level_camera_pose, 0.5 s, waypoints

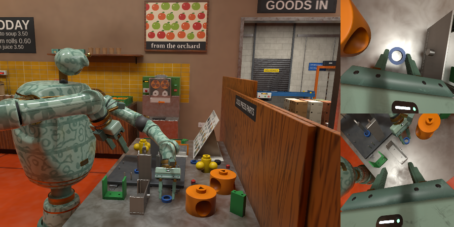R -182 275 855, 31 84 44, 81 0 -58, 58. L -6 531 978, -4 85 -53, -100 1 9, 44. Base. Camera 1418, 0 17 99, 100 -2 0
R454569464531584544581500442058 L499633494496585447400501509044 B500500500

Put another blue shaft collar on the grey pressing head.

L497601505496585447400500509035
